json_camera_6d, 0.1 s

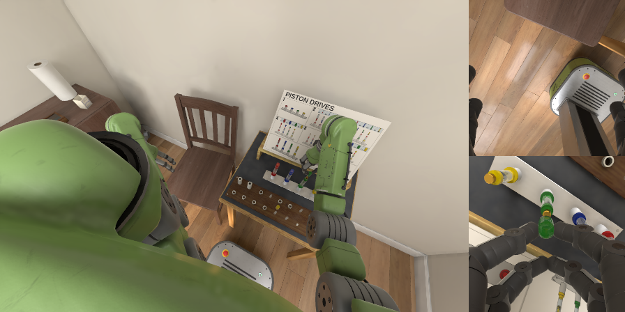R 325 55 746, 0 55 83, -99 8 -6, 10, tips 19 -13 146, 18 13 146, -18 6 145, -18 -5 146. L -339 47 735, 0 55 84, 100 -4 2, 126, tips 18 74 147, 18 -74 147, -18 -74 147, -18 74 147. Base. Camera 824, 0 -55 -84
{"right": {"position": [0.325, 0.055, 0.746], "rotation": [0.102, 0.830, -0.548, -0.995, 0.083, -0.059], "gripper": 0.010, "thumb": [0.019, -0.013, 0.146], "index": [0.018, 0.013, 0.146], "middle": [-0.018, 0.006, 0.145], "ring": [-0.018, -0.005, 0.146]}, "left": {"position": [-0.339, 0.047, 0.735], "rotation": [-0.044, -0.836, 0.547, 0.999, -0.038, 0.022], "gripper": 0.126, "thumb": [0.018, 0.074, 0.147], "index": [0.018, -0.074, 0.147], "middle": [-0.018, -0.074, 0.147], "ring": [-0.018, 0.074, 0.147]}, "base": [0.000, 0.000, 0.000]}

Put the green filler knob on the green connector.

{"right": {"position": [0.325, 0.056, 0.747], "rotation": [0.102, 0.832, -0.545, -0.995, 0.083, -0.059], "gripper": 0.000, "thumb": [0.019, -0.005, 0.143], "index": [0.018, 0.000, 0.141], "middle": [-0.018, -0.005, 0.140], "ring": [-0.018, 0.007, 0.140]}, "left": {"position": [-0.339, 0.047, 0.735], "rotation": [-0.044, -0.836, 0.547, 0.999, -0.038, 0.022], "gripper": 0.126, "thumb": [0.018, 0.074, 0.147], "index": [0.018, -0.074, 0.147], "middle": [-0.018, -0.074, 0.147], "ring": [-0.018, 0.074, 0.147]}, "base": [0.000, 0.000, 0.000]}
